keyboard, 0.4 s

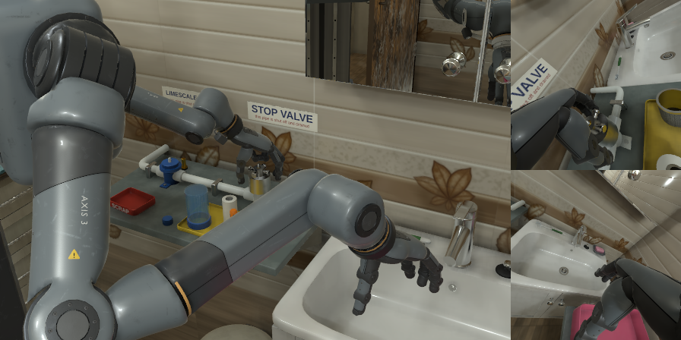R 172 603 716, 0 100 1, 82 0 57, 96, tips 17 -13 122, 29 106 123, 6 107 125, -18 107 121. L -24 735 1319, 0 100 1, -97 0 -24, 73, tips 16 -2 123, 28 -91 125, 6 -92 125, -13 -40 67. Base. Camera 819, -2 48 88, 100 5 0

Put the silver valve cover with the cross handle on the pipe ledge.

L> f9 x1
